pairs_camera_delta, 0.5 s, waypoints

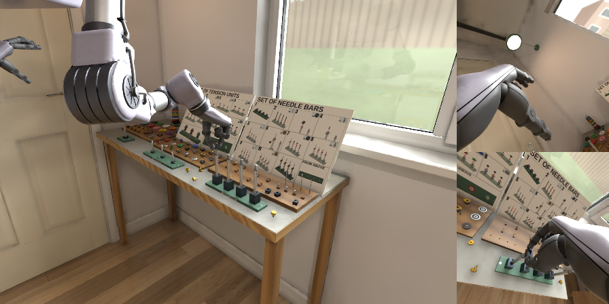R -39 -23 851, 1 93 36, 85 -20 49, 5, tips 15 32 124, 22 61 125, 5 44 65, -12 42 58, -28 40 53. L -657 -295 871, 27 4 96, -26 96 4, 96, tips 15 12 123, 26 -105 124, 5 -106 125, -16 -106 122, -40 -102 103. Base. Camera 434, 1 -94 -35

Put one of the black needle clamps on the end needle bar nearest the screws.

R: position x=+0 y=+5 z=+1 rotation rx=+1.6 ry=-0.9 rz=-0.3 grip=-5 thumb thumb_x=+1 thumb_y=+4 thumb_z=-1 index index_x=-1 index_y=-4 index_z=-1 middle middle_x=+0 middle_y=+0 middle_z=+1 ring ring_x=+0 ring_y=+0 ring_z=+0 little little_x=+0 little_y=-1 little_z=+2 | L: rotation rx=-0.1 ry=+0.0 rz=+0.0 thumb thumb_x=+0 thumb_y=+0 thumb_z=+0 index index_x=+0 index_y=+0 index_z=+0 middle middle_x=+0 middle_y=+0 middle_z=+0 | base forward=+0 left=+0 turn_left=+0.0
